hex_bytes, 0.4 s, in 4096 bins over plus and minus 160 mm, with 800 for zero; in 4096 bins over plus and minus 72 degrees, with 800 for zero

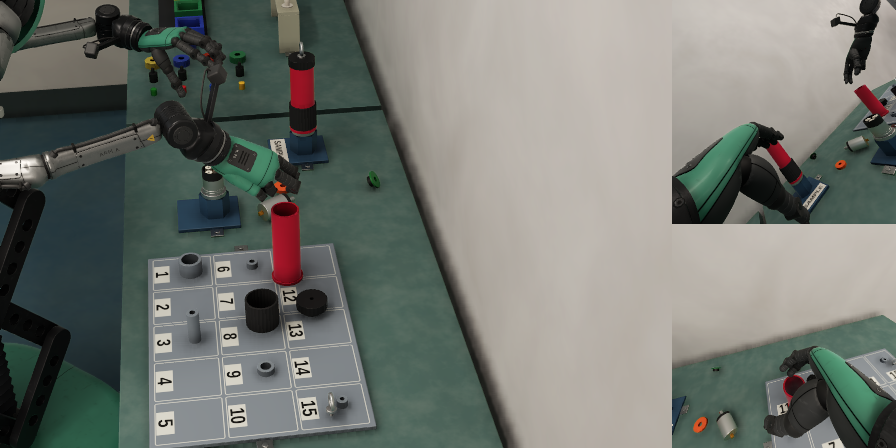R -114 988 1547, 13 75 65, 92 15 -36, 66, tips 15 6 124, 24 87 126, 6 87 126, -10 40 66, -21 39 60. L -277 1025 1959, 64 70 -31, -63 71 31, 96, tips 15 12 123, 21 -106 124, 4 -106 125, -12 -107 122, -28 -104 102. Base. Camera 1184, 0 58 82, 100 0 0

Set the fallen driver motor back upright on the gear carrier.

981706A137BA6BB8C34D8800800800800800800800800800800800800800800800800800800800800800000800800800800800800800800800800800800800800800800800800
